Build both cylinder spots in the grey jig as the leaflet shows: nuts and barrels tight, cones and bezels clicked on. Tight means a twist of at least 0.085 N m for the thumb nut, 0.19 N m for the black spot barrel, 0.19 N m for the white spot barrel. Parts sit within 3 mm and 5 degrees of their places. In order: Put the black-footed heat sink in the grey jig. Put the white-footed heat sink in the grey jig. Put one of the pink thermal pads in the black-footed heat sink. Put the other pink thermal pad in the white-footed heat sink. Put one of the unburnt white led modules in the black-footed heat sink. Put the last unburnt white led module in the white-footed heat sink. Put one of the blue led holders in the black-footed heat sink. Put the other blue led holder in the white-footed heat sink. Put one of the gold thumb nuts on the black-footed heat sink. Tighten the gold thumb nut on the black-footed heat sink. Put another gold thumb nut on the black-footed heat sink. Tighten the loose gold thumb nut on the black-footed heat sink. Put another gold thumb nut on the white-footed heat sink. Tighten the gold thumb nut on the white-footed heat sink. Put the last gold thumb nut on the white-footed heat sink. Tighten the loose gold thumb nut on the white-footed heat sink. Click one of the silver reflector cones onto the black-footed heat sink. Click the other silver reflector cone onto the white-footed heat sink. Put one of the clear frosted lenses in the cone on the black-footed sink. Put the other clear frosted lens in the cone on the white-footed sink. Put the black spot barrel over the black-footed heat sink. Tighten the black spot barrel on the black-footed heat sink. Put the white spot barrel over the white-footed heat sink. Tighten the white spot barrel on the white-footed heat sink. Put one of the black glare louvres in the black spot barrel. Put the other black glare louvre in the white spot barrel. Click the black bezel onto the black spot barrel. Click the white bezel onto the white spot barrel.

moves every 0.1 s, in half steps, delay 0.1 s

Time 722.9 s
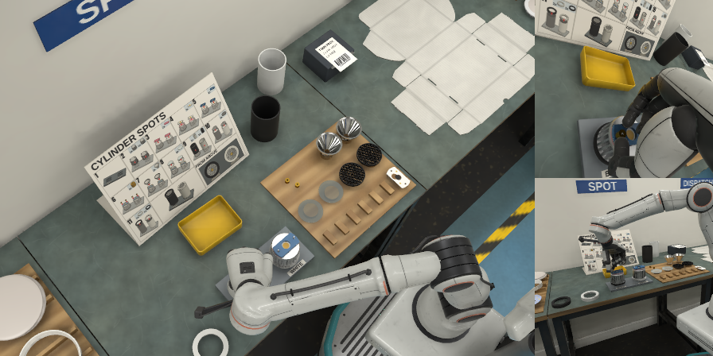C563 R500869359502600499486501599008t524546654i525588656m509561605r486557594l470555584e609784346

R501496503498422504500
R501496503498422504500
R501496503498426504500
R502496501498434504500
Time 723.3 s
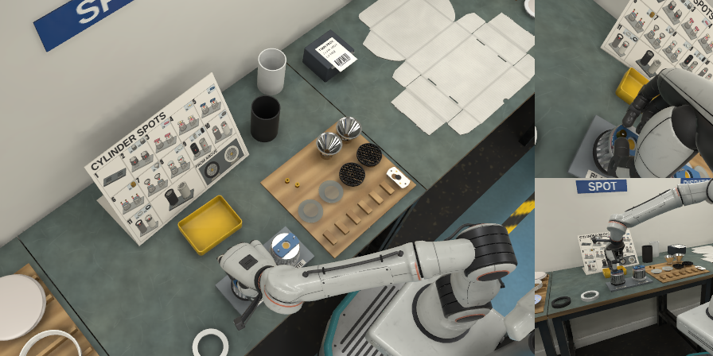C563 R500869359502600500431501573008t524546654i525588656m509561605r486557594l470555584e625779350

R501498503498440504500
R501498503498448504500
R501496503498454504500
R501496503499456502500
